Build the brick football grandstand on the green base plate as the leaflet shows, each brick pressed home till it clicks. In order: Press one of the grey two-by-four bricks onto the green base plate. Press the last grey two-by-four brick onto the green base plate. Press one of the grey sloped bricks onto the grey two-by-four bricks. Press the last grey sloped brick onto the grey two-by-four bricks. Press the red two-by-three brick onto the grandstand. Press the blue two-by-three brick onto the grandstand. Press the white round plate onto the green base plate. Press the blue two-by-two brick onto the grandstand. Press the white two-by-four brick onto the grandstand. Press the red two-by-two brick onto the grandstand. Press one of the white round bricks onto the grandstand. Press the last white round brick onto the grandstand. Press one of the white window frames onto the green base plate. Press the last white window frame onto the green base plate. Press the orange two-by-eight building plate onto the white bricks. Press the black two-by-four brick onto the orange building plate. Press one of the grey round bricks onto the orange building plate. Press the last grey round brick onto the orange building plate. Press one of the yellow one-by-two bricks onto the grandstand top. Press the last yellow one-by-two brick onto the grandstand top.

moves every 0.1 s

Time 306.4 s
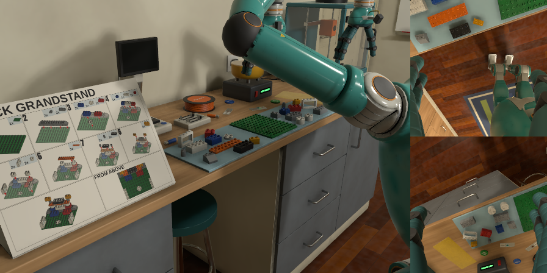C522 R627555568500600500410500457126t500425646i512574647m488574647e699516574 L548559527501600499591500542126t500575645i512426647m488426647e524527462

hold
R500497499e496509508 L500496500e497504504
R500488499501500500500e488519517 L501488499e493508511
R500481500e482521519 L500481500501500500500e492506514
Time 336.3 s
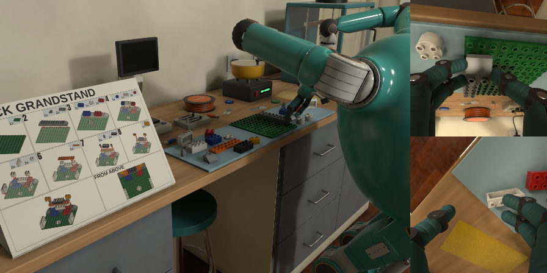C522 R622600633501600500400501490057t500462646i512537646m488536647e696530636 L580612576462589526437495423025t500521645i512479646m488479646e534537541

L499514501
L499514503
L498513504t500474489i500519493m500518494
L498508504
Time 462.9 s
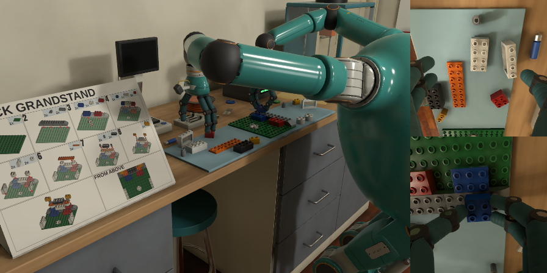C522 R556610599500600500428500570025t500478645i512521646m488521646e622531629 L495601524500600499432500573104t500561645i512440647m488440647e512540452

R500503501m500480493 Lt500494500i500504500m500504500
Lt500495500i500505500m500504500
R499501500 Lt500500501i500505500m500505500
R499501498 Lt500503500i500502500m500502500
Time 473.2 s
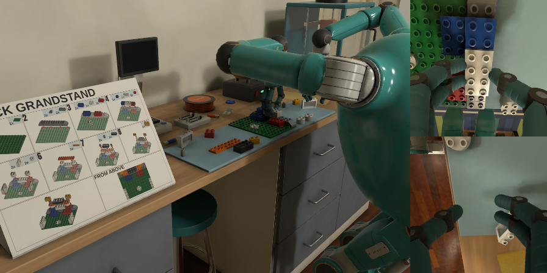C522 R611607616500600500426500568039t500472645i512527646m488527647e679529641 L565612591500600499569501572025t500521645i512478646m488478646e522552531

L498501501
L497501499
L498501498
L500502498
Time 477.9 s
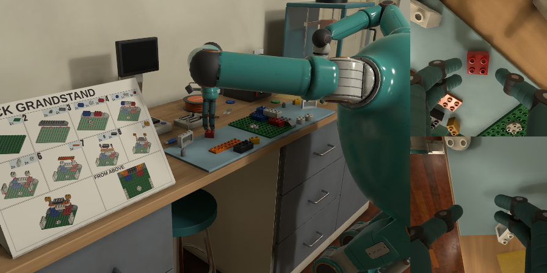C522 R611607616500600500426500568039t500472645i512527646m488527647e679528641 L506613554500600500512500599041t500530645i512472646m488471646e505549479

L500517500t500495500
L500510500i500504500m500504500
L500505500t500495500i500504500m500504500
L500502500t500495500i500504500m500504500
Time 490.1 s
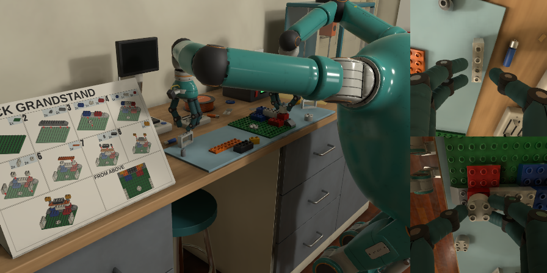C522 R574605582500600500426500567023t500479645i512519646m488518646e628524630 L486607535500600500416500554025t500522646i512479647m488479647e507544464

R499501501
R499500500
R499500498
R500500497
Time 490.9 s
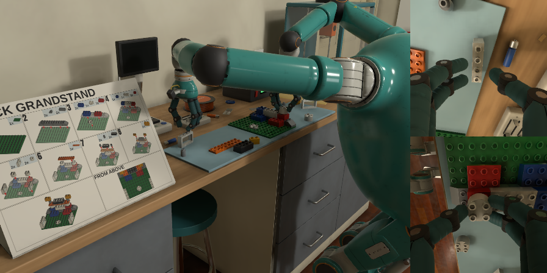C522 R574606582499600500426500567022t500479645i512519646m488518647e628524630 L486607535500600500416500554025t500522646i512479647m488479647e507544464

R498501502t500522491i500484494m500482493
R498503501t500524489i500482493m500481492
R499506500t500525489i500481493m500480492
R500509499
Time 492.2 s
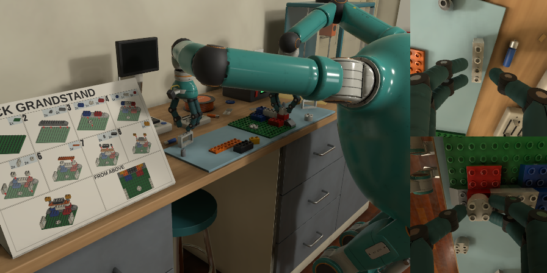C522 R574607582500600500426500567026t500477645i512521646m488520647e627525630 L486607535500600500416500554025t500522646i512479647m488479647e507545464

Rt500497500i500504500m500504500
Rt500493500i500508500m500509500
Rt500495500i500506500
Rm500505500
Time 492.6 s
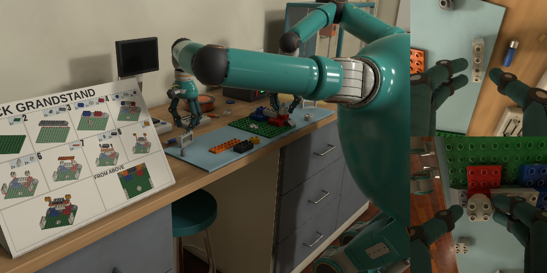C522 R574607582500600500426500567039t500471645i512527646m488527647e627525630 L486607535500600500416500554025t500522646i512479647m488479647e507544464

hold
R501494500
R501486500
R510481505
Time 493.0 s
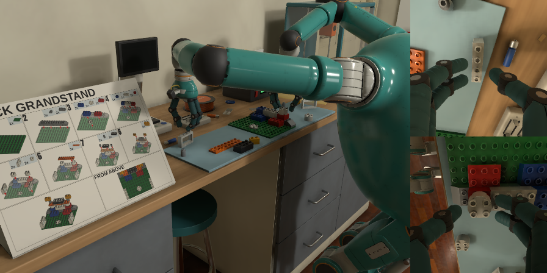C522 R574604582499600500426500567041t500470645i512528646m488528647e628524630 L486607535500600500416500554025t500522646i512479647m488479647e507544464

R524482512500502500500t500501500i500499500m500499500e529486508
R536493517500503499500t500502500m500498500
R542506521500504499500t500500501i500500501m500499500
R542515521500504499500t500502500i500498500m500498500
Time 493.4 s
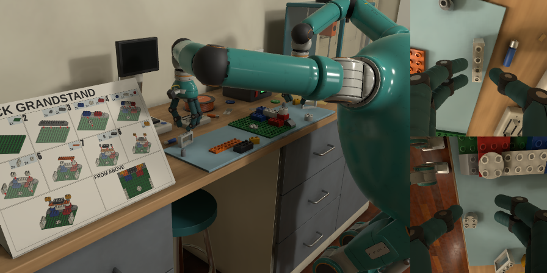C522 R588601589500600500428500570039t500471645i512528646m488527647e643521635 L486607535500600500416500554025t500522646i512479647m488479647e507544464

R538518518500504500500t500500501i500499500m500501500
R529516513500503500500m500501500
R520512509m500501500
R510506506500501499500
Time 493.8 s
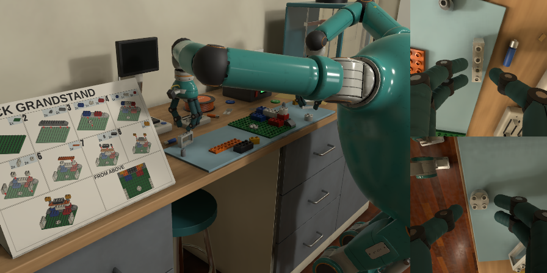C522 R601607596499600500431500573039t500471646i512527646m488528647e656525640 L486607535500600500416500554025t500522646i512479647m488479647e507544464

R504502502t500500499
hold
hold
hold
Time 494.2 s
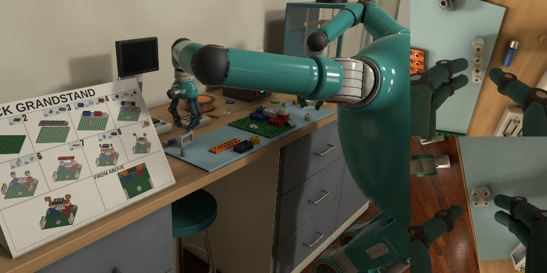C522 R602608596500600500432500573038t500472645i512527646m488528647e657525640 L486607535500600500416500554025t500522646i512479647m488479647e507544464

R499507500
R498514500500501500500e493502500
R499519500e492505501
R499519501t500503500i500496500m500496500
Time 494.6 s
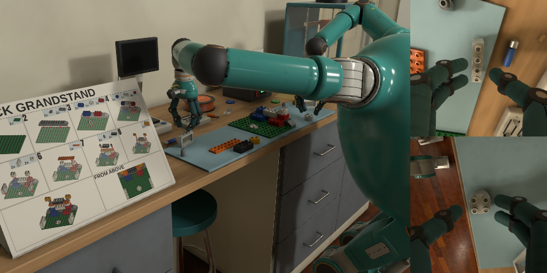C522 R601614596500600500432500574038t500471645i512527646m488528647e655527641 L486607535500600500416500554025t500522646i512479647m488479647e507544464

R500516500t500504500i500495500m500495500
R500510500t500504500m500495500
R500505500t500504500i500495500m500495500
Rt500504500i500495500m500495500
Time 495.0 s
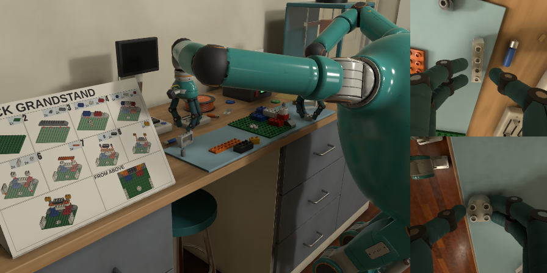C522 R601618596500600500432500574028t500476645i512521646m488522647e653530641 L486607535500600500416500554025t500522646i512479647m488479647e507544464

Rt500504500i500495500m500495500
Rt500499500i500499500m500498500
Rt500505499i500496499m500496499
Rt500512496i500492497m500492497
Rt500517494i500488496m500488496
Rm500488496
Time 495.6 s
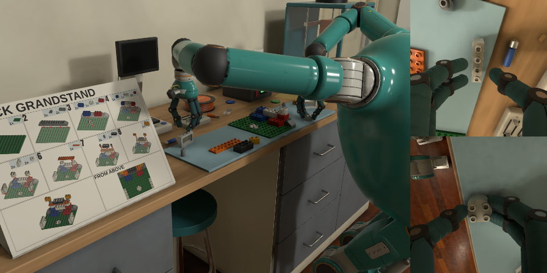C522 R601618596500600500432500574023t500479645i512519646m488520647e653530641 L486607535500600500416500554025t500522646i512479647m488479647e507544464

R499498500i500487496m500487496
R494490500
R486482501500499500500
R470476502i500488496
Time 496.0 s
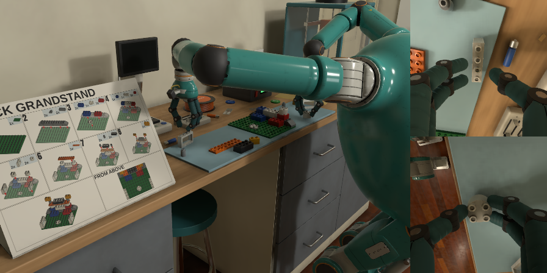C522 R598614596500600500432500573023t500479645i512518646m488519646e652528640 L486607535500600500416500554025t500522646i512479647m488479647e507544464

R454475503500498500500
R444477503500497500500
R441481503e459495484
R441485503501498501500e457498481
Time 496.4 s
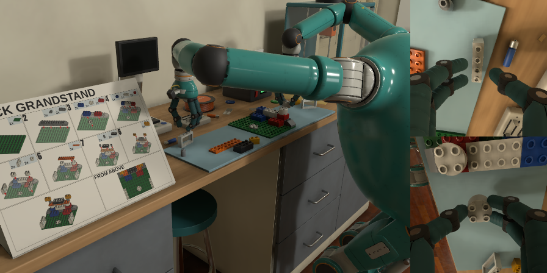C522 R576604597501600500430501571023t500479645i512518646m488519646e637525635 L486607535500600500416500554025t500522646i512479647m488479647e507544464

R445490503501497501500e461503482
R458498503e470506486
R473504503
R487504502
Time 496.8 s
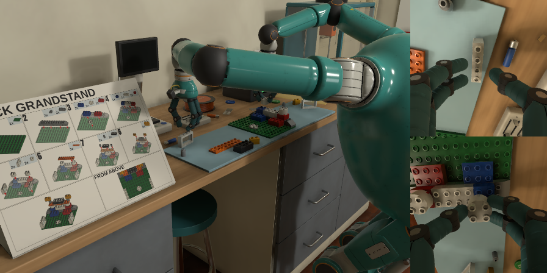C522 R557602598500600500428500569023t500479645i512518646m488519646e624527629 L486607535500600500416500554025t500522646i512479647m488479647e507544464

hold
hold
hold
hold
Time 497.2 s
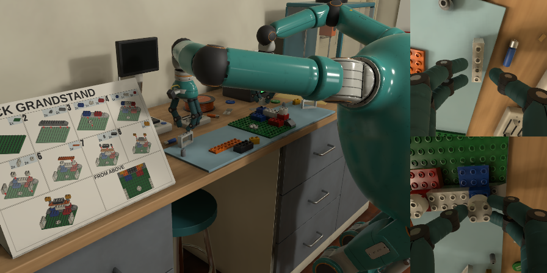C522 R556603598500600500428500569023t500479645i512518646m488519646e623528628 L486607535500600500416500554025t500522646i512479647m488479647e507545464

R499504500t500522490i500483493m500482493
R499508500500500501500t500525489i500481492m500480492
R499508501i500480492
R500505501m500479492
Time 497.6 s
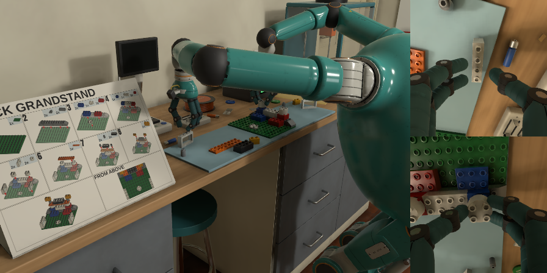C522 R556605599499600500428499569022t500480645i512518646m488519646e623529629 L486607535500600500416500554025t500522646i512479647m488479647e507545464

R500503501
R499502501
R499501500
R499500498
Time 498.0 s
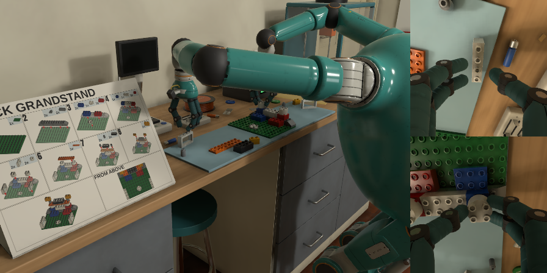C522 R556606599499600500428499569022t500480645i512518646m488519646e623529629 L486607535500600500416500554025t500522646i512479647m488479647e507545464

R501501498
R502501498
R502501500
R501501502
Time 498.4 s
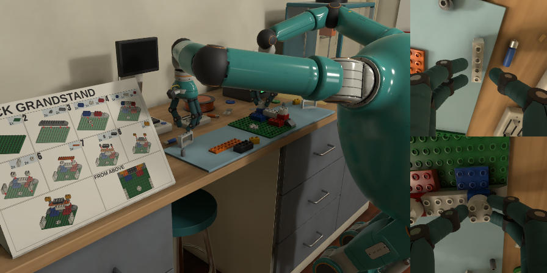C522 R556606598499600500428499569022t500480645i512518646m488519646e623529629 L486607535500600500416500554025t500522646i512479647m488479647e507545464

R500501502
R499501502
R499503501
R500506500
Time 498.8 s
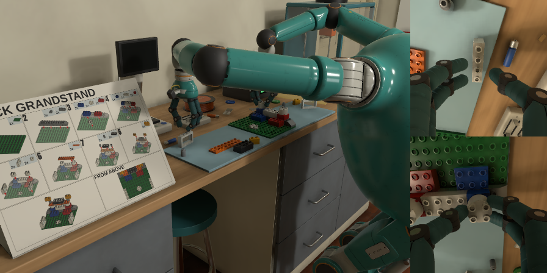C522 R556606598499600500428499569022t500479645i512518646m488519646e623530629 L486607535500600500416500554025t500522646i512479647m488479647e507545464

R500510500
R500512501
R500510501
hold
hold
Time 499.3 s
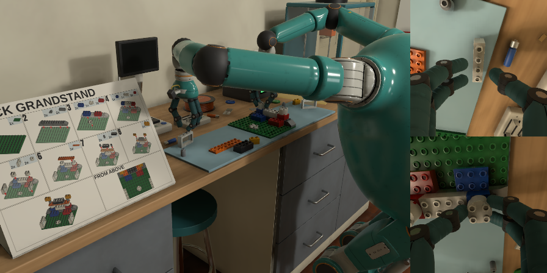C522 R556607598498600500428498569021t500479645i512518646m488519646e623530629 L486607535500600500416500554025t500522646i512479647m488479647e507545464

R500505500t500513496i500490497m500490497 L498509501
R501500500t500501500i500499500m500499500 L498518500
R500500500t500498500i500501500m500501500 L498523500
Rt500497500i500502500m500502500 L499522500500501500500t500495500i500505500m500505500
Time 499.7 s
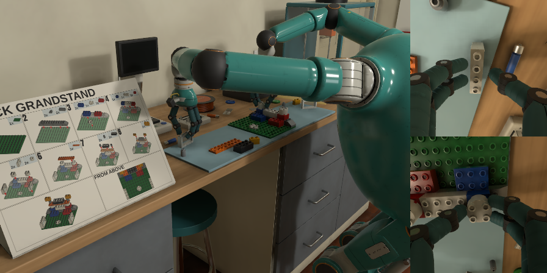C522 R556607598499600500428499569026t500477645i512520646m488520647e623530629 L485615535500600500416500554025t500522646i512479647m488479647e507547464

Rt500497500i500503500m500503500 L500517500i500506500m500506500
Rt500493500i500508500m500508500 L500511500t500494500i500506500
Rt500494500i500509500m500508500 L500505501t500494500i500506500m500506500
Rt500496500i500506500m500505500 Lt500495500i500506500m500506500
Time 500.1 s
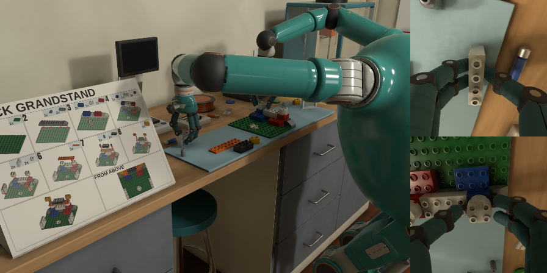C522 R556607598499600500428499569039t500471645i512527647m488528647e623530629 L485619535500600500416500555011t500514646i512486647m488486647e507549465

Rm500502500 Lt500494500i500506500m500506500
Lt500494500i500506500m500506500
Lt500495500i500506500m500506500
Lt500499499i500502499m500502499
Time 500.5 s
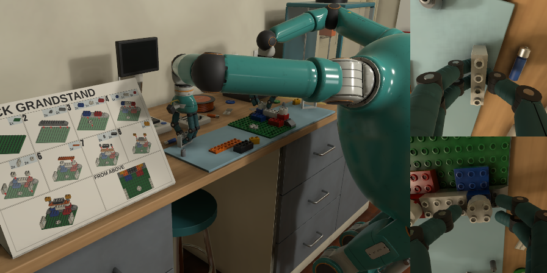C522 R556607598499600500428499569041t500470645i512528647m488528647e623530629 L486619535500600500416500555000t500509646i512492648m488492648e507549465

Lt500495497i500505497m500504497
Lt500490495i500508496m500508496
Lt500487494i500509496m500509496
hold
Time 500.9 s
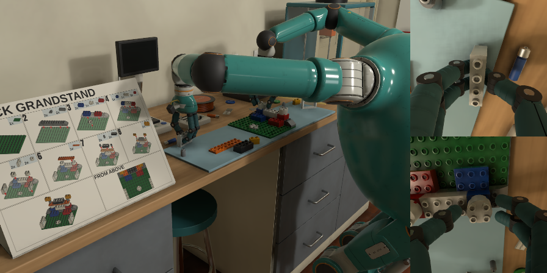C522 R556607598499600500428499569041t500470645i512528647m488528647e623530629 L485619535500600500416500555000t500507645i512493646m488493646e507549465

hold
R504491502500501500500 L507499507t500489495
R511483507500503500500 L514497516500501500500
R524481516499507500500e527485510 L524494526500503500500
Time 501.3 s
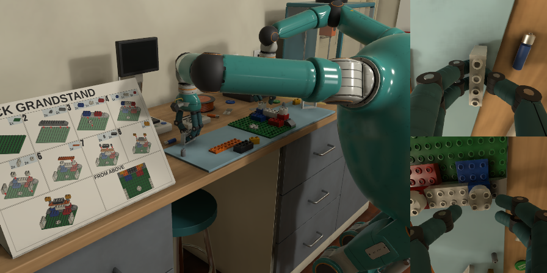C522 R559602600499600500430499572041t500470645i512528647m488528647e625528630 L489618540500600500417500556000t500507645i512493646m488493646e506549467

R536486523499511499500t500503500i500496500m500496500 L531493534500504500500
R544490529500513499500t500504500i500495500m500495500 L535492539500504500500e497500535
R549496532500514499500t500504500i500495500m500495500 L537492542500504500500e499499538
R550500532500515499500t500504500i500495500m500495500 L538492542500505500500e501499542
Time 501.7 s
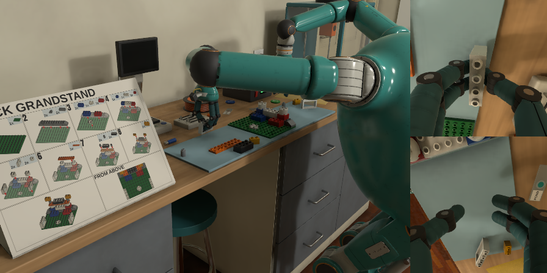C522 R578598613499600500446499584032t500474645i512524647m488524647e645524637 L504614557500600500421500561000t500507645i512493646m488493646e505549481

R549503532500515499500t500504500 L538493543500505500500
R550508532500515499500t500501500i500498500 L539496542500504499500
R548507531500514500500t500506499i500495499m500495499 L537493542501504500500
R545509529500513499500t500501500i500499500m500499500 L535496539501504500500
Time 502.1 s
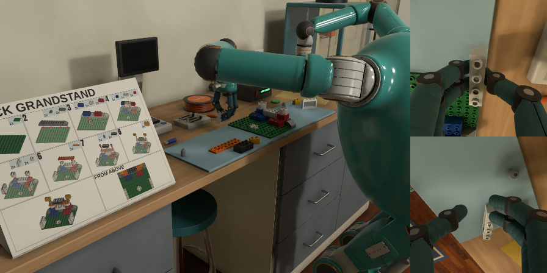C522 R599601627499600500466500594024t500479645i512520646m488519646e669526641 L521612576500600500425500566000t500507645i512493646m488493646e507550500

R540510526499512499500t500505499i500496499m500496499 L532498536500504500500
R530512519500509499500t500499501i500502501m500502501 L524502527500503500500
R518511512500506499500 L515504517
R508506505 L507503507
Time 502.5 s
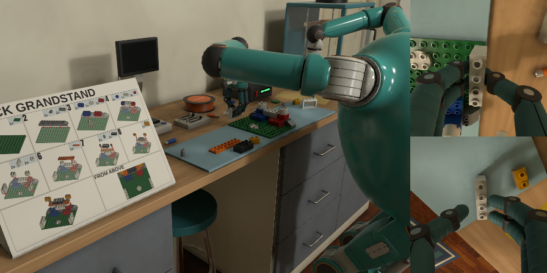C522 R611606635501600499477501597024t500479645i512520647m488520647e683530641 L530613586500600500427500569000t500507645i512493646m488493646e511551513

Ri500501500m500501500 L502501502
hold
hold
hold
L498506499496501496500
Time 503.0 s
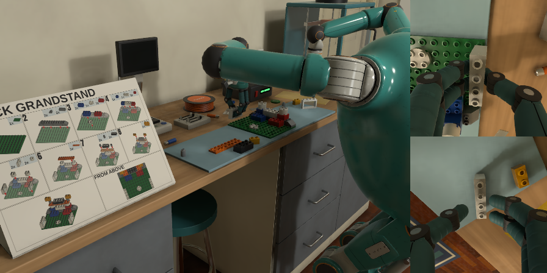C522 R611606635501600499477501597025t500478646i512521647m488521647e683530641 L530613586501600500427501569000t500507645i512493646m488493646e512551514

L497511498493501493500
L498511499
L499506500
L499503501
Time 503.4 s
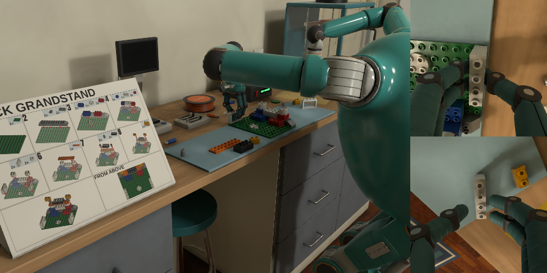C522 R611606635501600499477501597025t500478646i512521647m488521647e683530641 L529617586506600494428509569000t500507645i512493646m488493646e512554516

hold
L499501500
L499501499
L500501498
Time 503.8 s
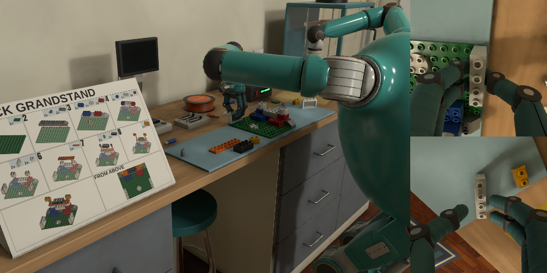C522 R611606635501600499477501597025t500478646i512521647m488521647e683530641 L529617585506600494428509569000t500507645i512493646m488493646e512554516

L501501498
L501501500
L501501501
L500502502
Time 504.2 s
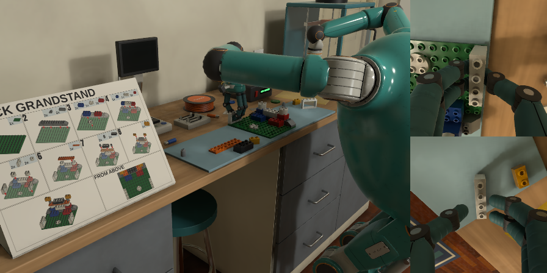C522 R611606635501600499477501597025t500478646i512521647m488521647e683530641 L529617585506600494428508569000t500507645i512493646m488493646e512554516

L499502502
L500504500
L500507499
L500510499
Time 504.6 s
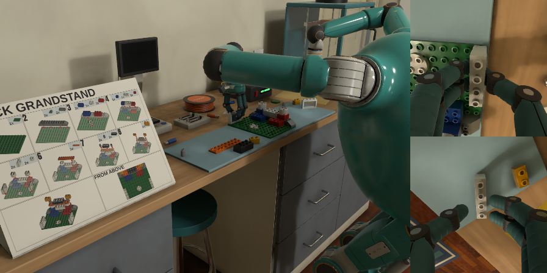C522 R611606635501600499477501597025t500478646i512521647m488521647e683530641 L529618586506600494428508569000t500507645i512493646m488493646e512554516

L500513500
L500511500
hold
hold
R498509502500500501500 L501505499t500492496i500507497m500507497
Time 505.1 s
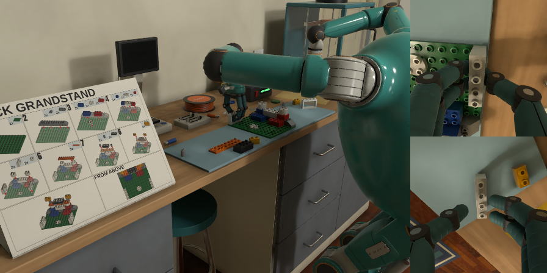C522 R611606635501600499477501597025t500478646i512521647m488521647e683530641 L529618586506600495428508569000t500506644i512492646m488493646e512555516

R497517503501500501500 L501501498t500497499i500503499m500503499
R498522503 L501500499t500501500i500499500m500499500
R499522501t500504500i500496500m500495500e494503502 Lt500502500i500497500m500497500
R501518500t500505500i500495500m500494500 Lt500503500i500496500m500496500
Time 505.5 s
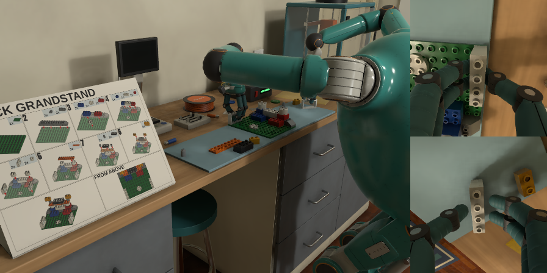C522 R610615636500600500477500597024t500479646i512520647m488520647e681532642 L529618585506600494428508569000t500509645i512491646m488491646e512555516

R500510500t500505500i500495500 Lt500503500i500495500m500495500
R500505500t500505500i500495500m500494500 Lt500513500i500488500m500488500
Rt500505500i500495500m500494500 Lt500513500
Rt500505500i500495500m500494500 Li500492501m500492501
